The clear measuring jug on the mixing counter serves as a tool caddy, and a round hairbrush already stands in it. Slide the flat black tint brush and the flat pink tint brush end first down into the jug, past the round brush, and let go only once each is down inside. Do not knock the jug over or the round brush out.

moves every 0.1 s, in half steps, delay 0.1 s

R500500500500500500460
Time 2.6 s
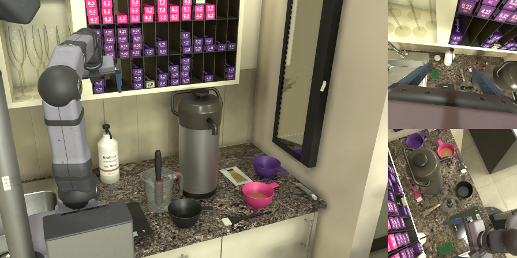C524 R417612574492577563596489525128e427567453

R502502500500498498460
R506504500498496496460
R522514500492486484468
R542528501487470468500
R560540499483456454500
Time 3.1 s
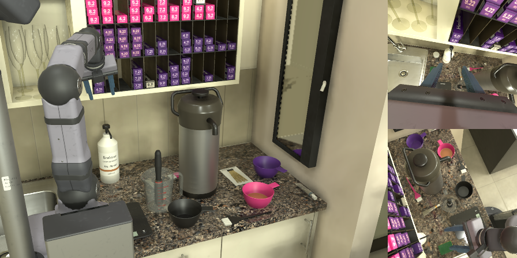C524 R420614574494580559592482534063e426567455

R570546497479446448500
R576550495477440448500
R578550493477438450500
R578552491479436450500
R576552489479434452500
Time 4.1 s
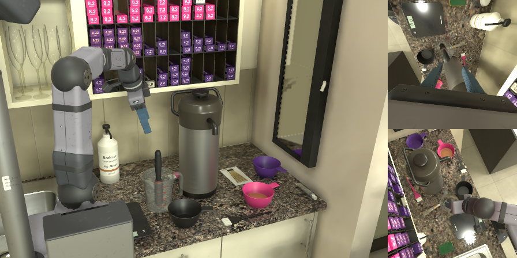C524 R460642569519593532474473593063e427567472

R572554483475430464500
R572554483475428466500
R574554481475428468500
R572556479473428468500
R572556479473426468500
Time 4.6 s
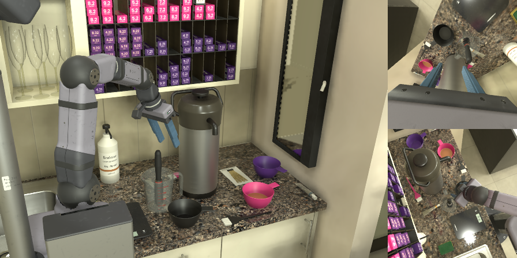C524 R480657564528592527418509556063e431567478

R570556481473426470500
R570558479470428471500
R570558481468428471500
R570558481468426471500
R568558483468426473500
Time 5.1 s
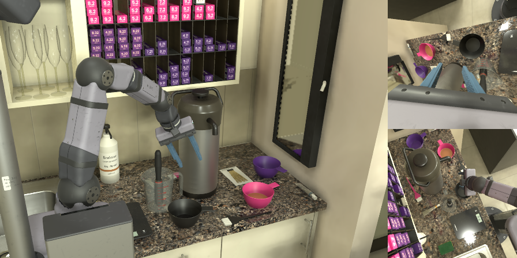C524 R499673559535590524409539486063e438570485

R568560481466426473500
R568560483466426473500
R568562485464426475500
R566562485462426477500
R566562487460426477500
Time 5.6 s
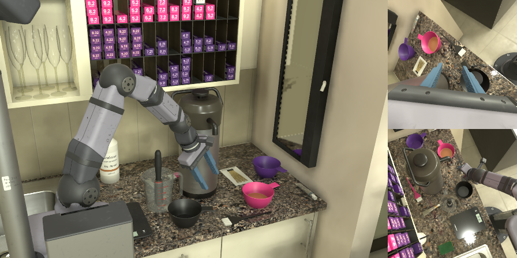C524 R517689555539589522452540422063e450576494

R566562489458426479500
R564560491458428483500
R558556491460432485500
R550550493464440487500
R536536497474456492500
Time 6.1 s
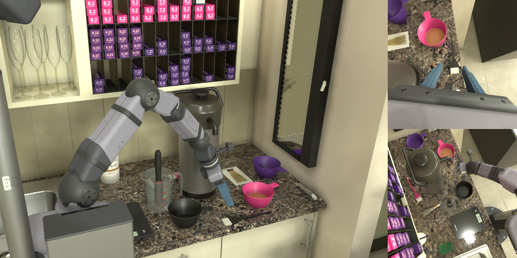C524 R534706552540590515519508402063e464588502

R520518498486476494500
R508506500494490496500
hold
hold
R500500500500500500493
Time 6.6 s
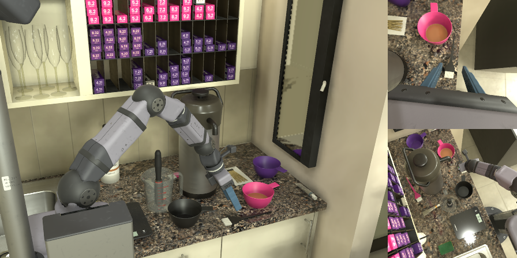C524 R538710552541590513535498406063e468593505

R500504500
R500510500
R500526502
R500542502502498502500
R500554502502496502500
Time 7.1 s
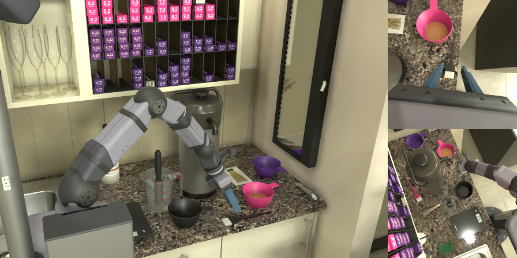C524 R538714552541590513535498406056e469595506

R500556502500496500500
R498552502500496500500
R498546504
R500534500
R500524500
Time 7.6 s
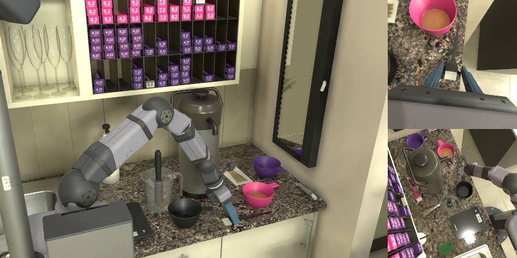C524 R538728553540590515538499407056e474603509

R500512500
R502508500
hold
hold
R502510500498500500460
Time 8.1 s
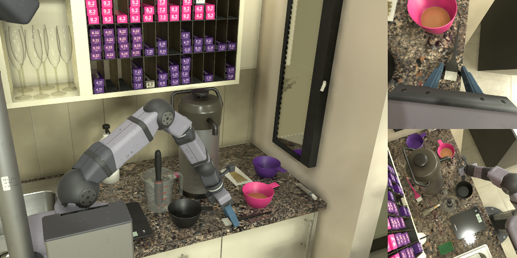C524 R538729553540590516538499408056e475605510

R502508500498500500460
R504508494496502500460
R504508492498500500490
R502506494498500500490
R500500494498502502490
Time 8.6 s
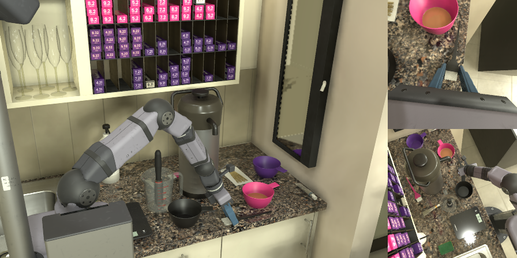C524 R538729553540590517539500408041e474605510

R500488496
R500474496498502504500
R500462498498500508500
R500452498496500512500
R500444500494500514500
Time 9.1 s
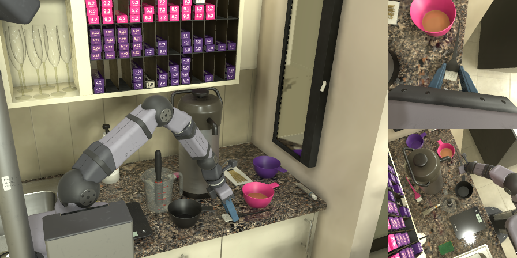C524 R538723553536592514538500407041e474602508

R496440500494502518500
R484436498496508524500
R466434497501516534500
R448430499505524542500
R432426501509530546500
